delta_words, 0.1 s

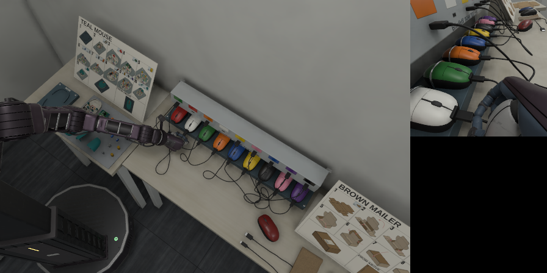R -67 1261 607, 34 71 62, 77 18 -62, 0, tips 15 32 90, 16 43 91, 5 37 54, -8 35 49, -18 34 44. Base. Camera 1293, 2 90 43, 100 -2 0

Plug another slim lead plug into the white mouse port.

R right 3 away 7 tipaway 0t501504499i501495498m500500501r500500500l500500500
